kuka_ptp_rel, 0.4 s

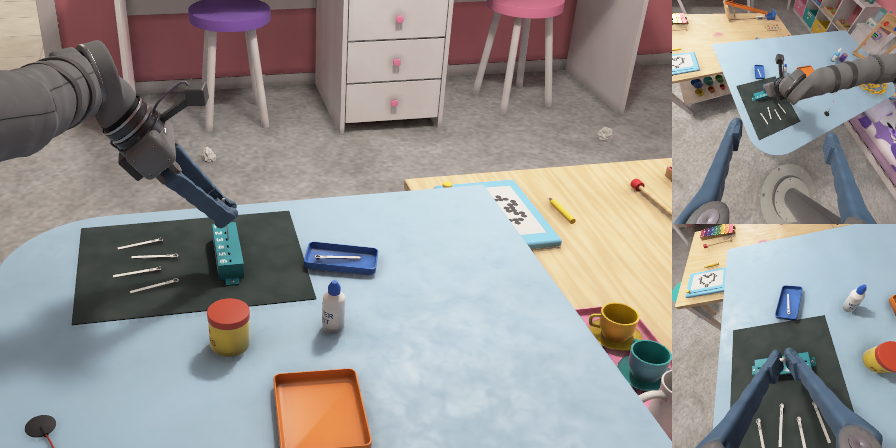R joints 76 27 -99 92 62 -85 -66, 671 -121 80, 60 -11 -79, -18 -98 0, 3. L joints 88 50 -69 139 -127 83 27, 429 46 360, 42 -53 -73, -70 -70 11, 124. Camera 440 -1063 656, 33 79 -52, 93 -37 2

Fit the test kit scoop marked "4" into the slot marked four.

R: PTP_REL {A1 -0.69, A2 -0.27, A3 -0.20, A4 -0.69, A5 -0.92, A6 0.72, A7 -0.05}
R: GRIP(0.0)
